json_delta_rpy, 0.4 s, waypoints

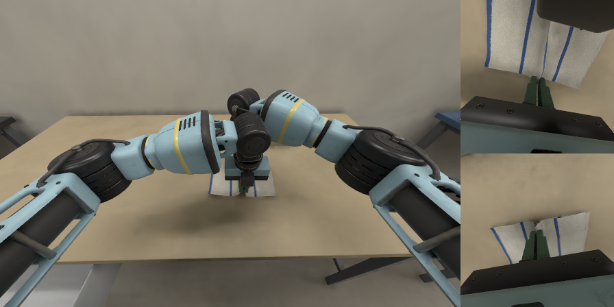R 592 -36 893, -8 1 -100, 2 -100 -1, 2. L 477 -41 892, 5 1 -100, 0 -100 -1, 5. Base. Head 0 43. Camera 206 0 1289, 73 0 -68, 0 -100 0

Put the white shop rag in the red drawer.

{"right": {"position": {"x": -0.1, "y": -0.3, "z": -8.4}, "rotation": {"roll": -0.1, "pitch": 0.4, "yaw": -0.1}, "grip": 0.00}, "left": {"position": {"x": -0.2, "y": -0.1, "z": -8.6}, "rotation": {"roll": -0.3, "pitch": 0.7, "yaw": 0.0}, "grip": 0.06}, "base": {"forward": -0.5, "left": 0.3, "turn_left": 0.0}, "head": {"pan": 0.0, "tilt": 0.1}}
